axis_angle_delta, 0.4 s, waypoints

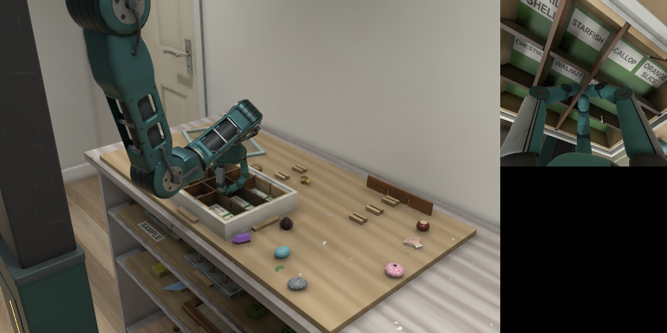R 400 142 56, 1 5 -100, 2 -100 -5, 8, tips 0 -17 150, 9 5 147, -8 5 146. Base. Camera -258 -804 694, 55 71 -45, 79 -62 -1

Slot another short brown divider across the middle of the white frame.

position: 1.1 -1.0 4.8; rotation: -0.16 -0.03 -0.99 3.0; gripper: 1.7; thumb: 0.0 -0.2 0.1; index: 0.6 0.4 0.3; middle: -0.7 0.4 0.4
